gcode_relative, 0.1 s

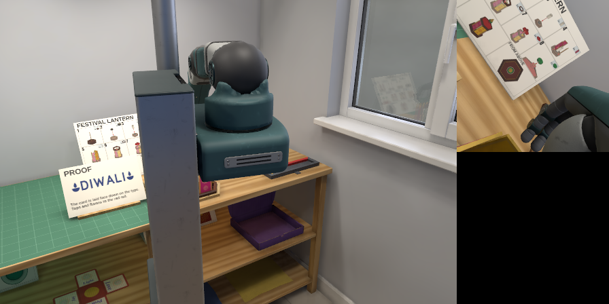R 67 748 170, 23 14 -96, -29 95 7, 18, tips 15 30 124, 21 64 125, 4 64 125. Base. Camera -141 -684 729, 23 90 -37, 97 -26 -1

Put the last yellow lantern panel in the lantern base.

G91 G1 X-0.1 Y-3.0 Z20.7 A0.1 B-0.4 C0.5 S18.4
